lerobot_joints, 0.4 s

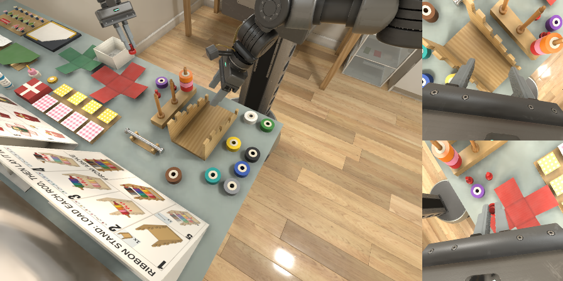R joints 122 58 -123 112 -52 23 -106, 505 -309 982, 12 44 -89, 97 -26 0, 11. L joints 109 23 -105 119 -56 -7 -47, 505 51 968, 28 -36 -89, -79 -61 0, 66. Torso joints 682. Camera 903 304 1437, -45 -29 -84, -58 81 3
{"right_j1.pos": 122.0, "right_j2.pos": 57.8, "right_j3.pos": -123.3, "right_j4.pos": 111.5, "right_j5.pos": -51.9, "right_j6.pos": 23.0, "right_j7.pos": -106.3, "right_grip.pos": 10, "left_j1.pos": 108.8, "left_j2.pos": 23.1, "left_j3.pos": -104.9, "left_j4.pos": 119.1, "left_j5.pos": -55.6, "left_j6.pos": -7.3, "left_j7.pos": -46.5, "left_grip.pos": 60, "t1.pos": 682.2}

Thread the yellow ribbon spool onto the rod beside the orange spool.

{"right_j1.pos": 122.0, "right_j2.pos": 57.8, "right_j3.pos": -123.3, "right_j4.pos": 111.5, "right_j5.pos": -51.9, "right_j6.pos": 23.0, "right_j7.pos": -106.4, "right_grip.pos": 0, "left_j1.pos": 104.0, "left_j2.pos": 36.6, "left_j3.pos": -109.2, "left_j4.pos": 115.6, "left_j5.pos": -51.4, "left_j6.pos": -6.2, "left_j7.pos": -64.9, "left_grip.pos": 60, "t1.pos": 682.4}
